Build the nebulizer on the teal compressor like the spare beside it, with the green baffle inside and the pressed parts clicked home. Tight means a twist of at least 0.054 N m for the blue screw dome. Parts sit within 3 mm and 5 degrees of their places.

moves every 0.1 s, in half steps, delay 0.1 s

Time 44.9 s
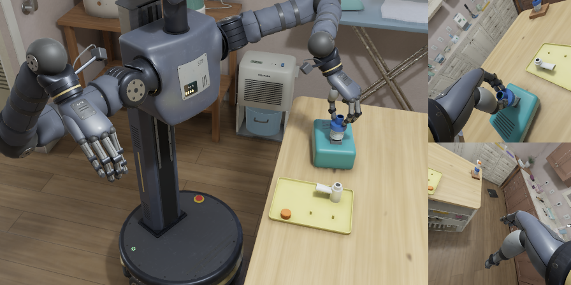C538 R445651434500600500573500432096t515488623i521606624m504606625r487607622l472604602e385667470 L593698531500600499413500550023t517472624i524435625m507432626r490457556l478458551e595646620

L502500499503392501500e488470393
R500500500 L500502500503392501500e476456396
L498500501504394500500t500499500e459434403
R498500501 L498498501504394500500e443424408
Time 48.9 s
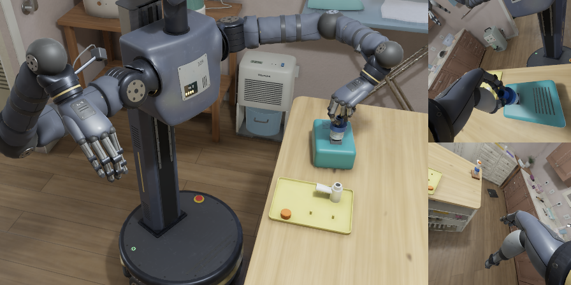C538 R445651434500600500573500432096t515488623i521606624m504606625r487607622l472604602e385667470 L594698531500600500594500535015t513469624i524437625m507440625r490457556l478458551e598662610

L500500500500502500500t500502500i500497500m500497499
L500500500500492500500t500502499i500496500m500496500
L500500500500470500500t500503499i500496500m500496500
L500500500500446500500t500502500i500497500
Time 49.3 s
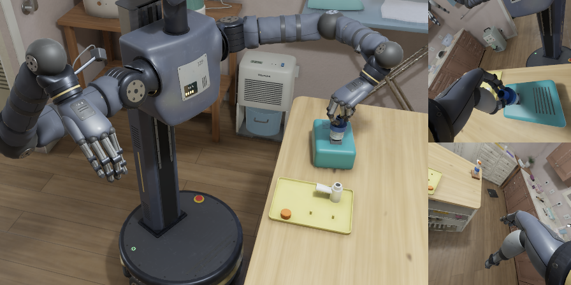C538 R445651434500600500573500432096t515488623i521606624m504606625r487607622l472604602e385667470 L594698531500600500592500538021t513471624i524434626m507437624r490457556l478458551e598662612

L499498503500418500500e497490576
L499498503500402500500t501501501m500498501r500501504l500501503
L499498503497400499500
L500500500497404499500t502497500i500504500m500501501r500502510l501502509e485472565
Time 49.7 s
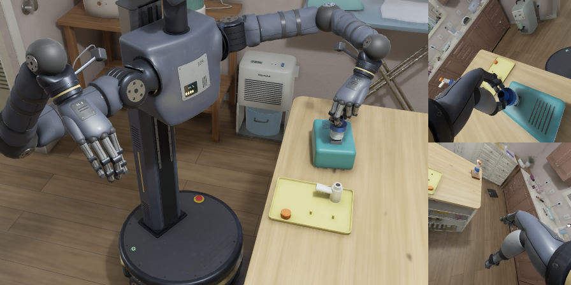C538 R445651434500600500573500432096t515488623i521606624m504606625r487607622l472604602e385667470 L594698531500600501553499585026t513473624i524432626m507434624r490458557l478459552e596660628

L499498498498418501500t501494500i500506500m500504501l501502507
L499498498498438501500
L500500500500466500500t501498500i499501500m499500500
L498500501500490500500t503493498i499501499m499500499r500500499l500500499
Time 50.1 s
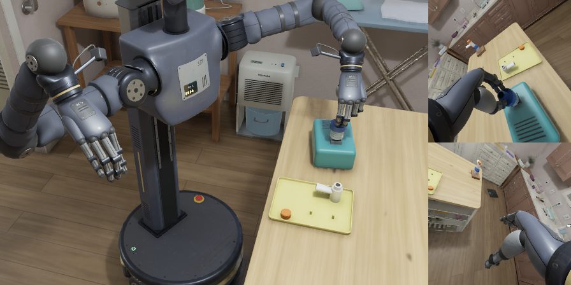C538 R445651434500600500573500432096t515488623i521606624m504606625r487607622l472604602e385667470 L594698531500600500502500600020t512472625i524437626m507437626r490460566l479461560e594655635

L497500499501518502500t503489497i499503499m500502498r500500497l501500497
L498500497501542502500t503487496i499504498m500504498
L498500497500570500500t503487496i500505498m500505498r500500497l501499497
L499500498500594500500i500505499r500500497l501500497
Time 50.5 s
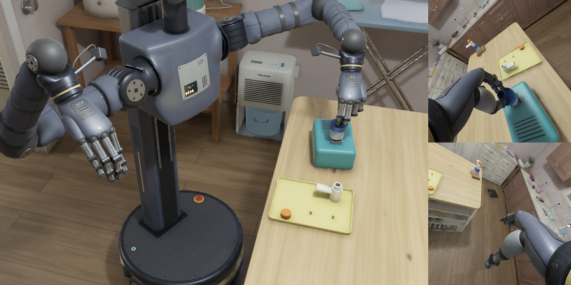C538 R445651434500600500573500432096t515488623i521606624m504606625r487607622l472604602e385667470 L594698532500600500521500598016t514470624i523438625m506439624r490460563l479461557e595658632

L498500497501606502500t501488497
L498500497501610502500t498489497r500500497l500500498
L498498497498594501500t495489497i499506498m500501500l500500498
L496498498499572503500t493489497i499507498r500499497
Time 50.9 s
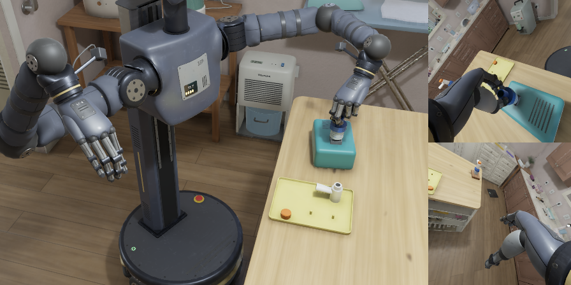C538 R445651434500600500573500432096t515488623i521606624m504606625r487607622l472604602e385667470 L594698531501600500582499558015t519469624i524436625m506441623r490460560l479461554e598662616

L496498500501544502500l500499498
hold
Lt493489497r500499498
hold
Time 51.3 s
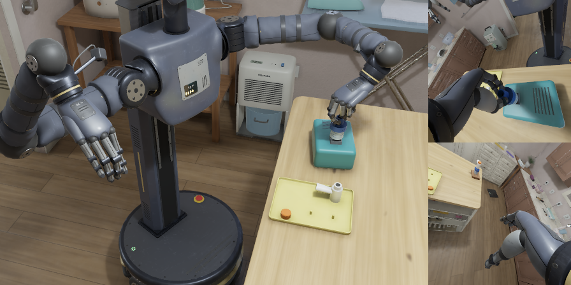C538 R445651434500600500573500432096t515488623i521606624m504606625r487607622l472604602e385667470 L594698531500600500593500536015t518469624i524437625m506440624r490459557l479460552e598662611

Lt493491497i499505498l500499499
Lt497496499i500502499r499500500
Lt501500500i500499500m500499500r500501501l500500501
Lt500502500i500498500m500498500l500501501
L499500498t500503499i500497500m500496500
Lt499503499i500496500m500496500
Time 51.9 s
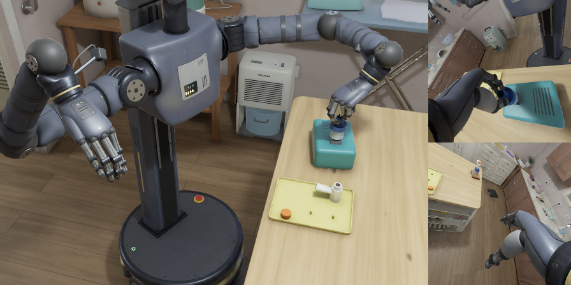C538 R445651434500600500573500432096t515488623i521606624m504606625r487607622l472604602e385667470 L594698531500600500594500535019t519471625i524436625m506439624r490459558l478460552e598662610

hold
Lt499502500m500498500
Lm500498500r500500502l501500501
Lt498501500m500497501l500500503
L500498500r500499504l500501503
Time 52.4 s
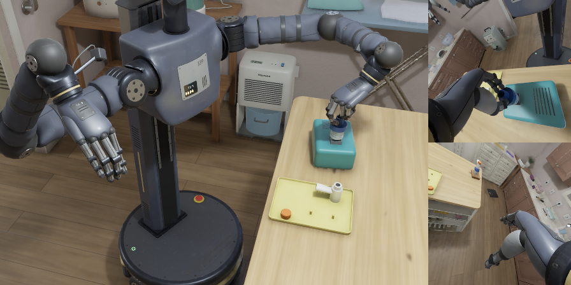C538 R445651434500600500573500432096t515488623i521606624m504606625r487607622l472604602e385667470 L594698531500600500594500535026t518474624i524432625m506435624r490459558l478460553e598662610

L500484500t498501500m501498501r500500504
L500468500l501502503
L497460488500492500500
L496460472500480500500t499503500i500496500m500496500r499500502l501500502
